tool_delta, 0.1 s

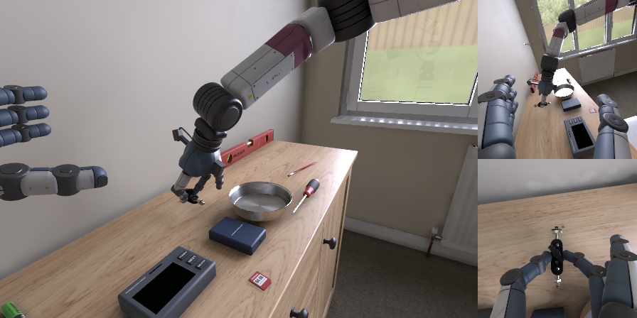R -124 277 526, -36 90 25, 57 0 82, 14, tips 0 -17 144, 23 87 141, 0 14 146, -23 86 141. L -189 64 243, 64 7 77, 72 29 -63, 126, tips 0 76 145, 23 -74 147, 0 -74 147, -23 -74 147. Camera 326, -1 34 94, 100 2 0

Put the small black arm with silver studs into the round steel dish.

R506506474500500500486t500517492i500499501m500474487r500493504 L500500500
